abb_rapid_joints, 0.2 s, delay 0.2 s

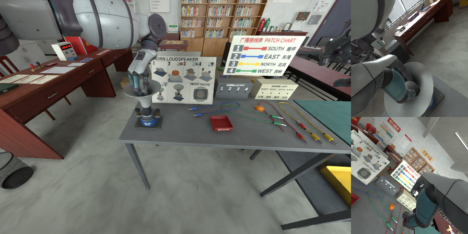R joints 83 75 -15 130 59 -80 33, 661 -395 1144, 40 -13 -91, 91 12 39, 40, tips 22 17 145, 22 99 147, 9 54 93. L joints 148 34 -115 82 129 -115 -149, 721 234 1004, 0 0 -100, 97 -24 0, 26, tips 21 -34 153, 29 -81 154, 5 -80 154. Torso joints 316. Base. Camera 252 12 1273, 74 11 -66, 14 -99 0
T_ROB_R: MoveAbsJ [83.2,74.9,-15.5,129.5,59.2,-80.5,33.0], vmax, fine, tool0;
T_ROB_R: g_MoveTo 39.7;
T_ROB_R: Set_thumb [22.3,16.7,145.1];
T_ROB_R: Set_index [21.9,99.2,146.6];
T_ROB_R: Set_middle [8.6,54.3,92.7];
T_ROB_L: MoveAbsJ [148.1,34.1,-115.2,81.6,129.1,-114.8,-149.4], vmax, fine, tool0;
T_ROB_L: g_MoveTo 26.3;
T_ROB_L: Set_thumb [21.0,-33.8,153.1];
T_ROB_L: Set_index [28.7,-80.6,154.2];
T_ROB_L: Set_middle [5.1,-80.4,153.7];
Set_torso [315.6];
Set_base [0.0,0.0,0.0];

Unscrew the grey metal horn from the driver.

T_ROB_R: g_MoveTo 39.9;
T_ROB_R: Set_thumb [21.3,16.6,145.1];
T_ROB_R: Set_index [21.4,99.3,146.0];
T_ROB_R: Set_middle [8.6,54.0,93.5];
T_ROB_L: MoveAbsJ [148.6,37.6,-116.8,80.1,140.0,-105.6,-126.3], vmax, fine, tool0;
T_ROB_L: g_MoveTo 11.9;
T_ROB_L: Set_thumb [25.4,-73.9,137.3];
T_ROB_L: Set_index [28.9,-56.6,145.1];
T_ROB_L: Set_middle [6.1,-68.5,149.2];
Set_base [0.1,-0.1,0.0];
